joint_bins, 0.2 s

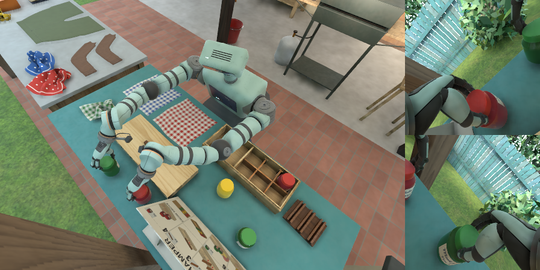R joints 109 31 -41 43 74 -88 49, 814 -114 890, 5 1 -100, 99 10 5, 48, tips 13 10 105, 17 70 105, 3 71 105. L joints 107 22 -26 44 60 -103 63, 793 78 887, 0 0 -100, -100 -5 0, 48, tips 13 -9 105, 19 -70 106, 3 -70 105. Torso joints 69. Base. Camera 830 382 1646, -45 -33 -83, -68 73 7

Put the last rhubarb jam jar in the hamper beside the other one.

129 133 131 140 133 115 137 106 128 128 128 128 128 128 128 128 128 131 129 132 133 132 117 133 105 128 128 128 128 128 128 128 128 128 128 128 128 128
